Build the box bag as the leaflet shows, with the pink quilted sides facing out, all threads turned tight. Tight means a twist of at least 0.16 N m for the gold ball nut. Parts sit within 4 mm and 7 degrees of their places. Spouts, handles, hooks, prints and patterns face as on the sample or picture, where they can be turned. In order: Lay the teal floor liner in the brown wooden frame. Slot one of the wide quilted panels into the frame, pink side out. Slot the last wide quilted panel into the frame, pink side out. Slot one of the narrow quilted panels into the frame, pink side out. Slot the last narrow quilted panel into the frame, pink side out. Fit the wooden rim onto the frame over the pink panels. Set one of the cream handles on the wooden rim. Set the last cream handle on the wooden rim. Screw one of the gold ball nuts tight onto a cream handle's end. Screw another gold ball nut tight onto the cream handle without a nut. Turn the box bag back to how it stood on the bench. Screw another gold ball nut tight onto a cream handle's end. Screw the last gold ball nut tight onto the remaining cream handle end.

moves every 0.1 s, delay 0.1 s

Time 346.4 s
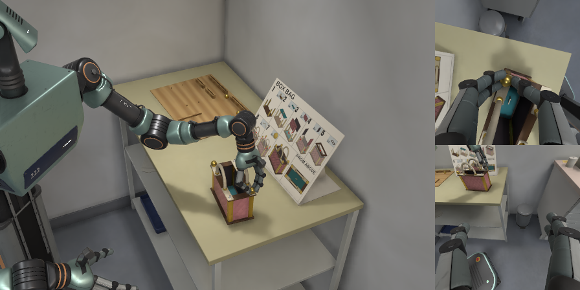C539 R442760442573550546553500415126t500425646i512574647m488574647e320743407 L535778543517596478420501440010t500514644i512490645m488484647e453747578

L511498512500489500500
L510499513500489500500
L510498514500489500500
L509498515500489500500
L509498514500489500500
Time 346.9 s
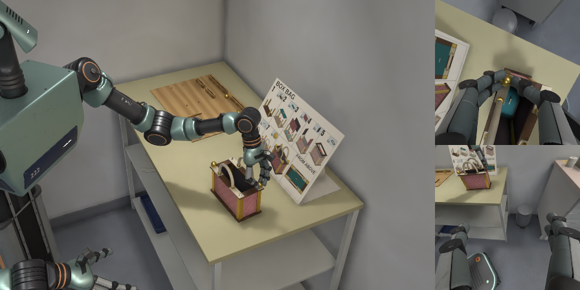C539 R442760442573550546553500415126t500425646i512574647m488574647e320743407 L541778550521596482434501425010t500514644i512490645m488484647e455745580

L508499514500489500500
L508499514500489500500
L506499513500490500500
L504499510499493500500
L502500506499496500500
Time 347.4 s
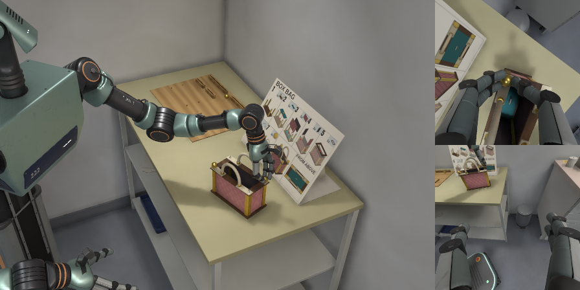C539 R442760442573550546553500415126t500425646i512574647m488574647e320743407 L546778556524596486447501415010t500514644i512490645m488484647e456743581

L500501502
L498501500500499500500
Lt500480491i500511495m500522489
hold
hold
